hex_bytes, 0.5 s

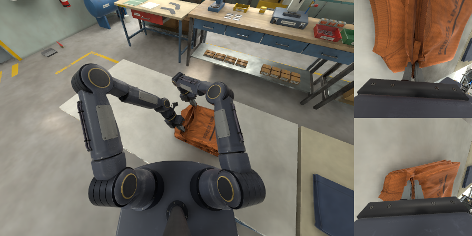R 126 684 533, 51 83 -23, 75 -56 -35, 7. L 34 684 337, 51 82 -24, 75 -57 -35, 7. Base. Head 0 58. Camera 1579, 0 85 53, 100 0 0

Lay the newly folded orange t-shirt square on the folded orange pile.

8077528517A27F8806F6A8017558537B28147F4F45800800800800800
